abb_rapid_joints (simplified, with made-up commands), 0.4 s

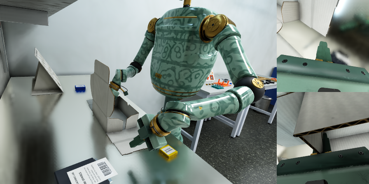R joints 15 18 -46 98 25 -87 74, 431 -114 936, 51 0 -86, -1 100 0, 2. L joints 16 49 -27 84 101 -64 22, 457 321 980, 35 -53 -77, 0 83 -56, 0. Torso joints 529. Base. Camera 721 748 1353, -49 -81 -33, -87 49 10
T_ROB_R: MoveAbsJ [14.8,18.0,-46.3,98.0,25.3,-87.2,74.0], v10, fine, tool0;
T_ROB_R: g_MoveTo 2.4;
T_ROB_L: MoveAbsJ [15.8,49.1,-26.9,83.6,101.3,-63.7,22.5], v10, fine, tool0;
T_ROB_L: g_MoveTo 0.0;
Set_torso [529.0];
Set_base [0.0,0.0,0.0];

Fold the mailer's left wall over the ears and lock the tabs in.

T_ROB_R: MoveAbsJ [13.4,21.8,-45.4,98.7,27.1,-76.7,72.2], v40, fine, tool0;
T_ROB_R: g_MoveTo 0.0;
T_ROB_L: MoveAbsJ [16.1,48.8,-27.7,84.7,99.4,-63.3,24.9], v20, fine, tool0;
Set_base [-0.1,-0.1,0.0];
